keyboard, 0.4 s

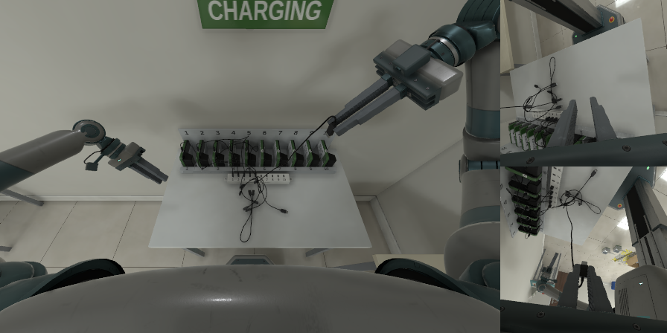R 192 256 280, -69 71 -18, 26 0 -97, 15. L -351 582 330, 55 82 -16, -83 55 -1, 27. Base. Head 0 56. Camera 805, 0 83 56, 100 0 0

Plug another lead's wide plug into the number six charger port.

R> x15
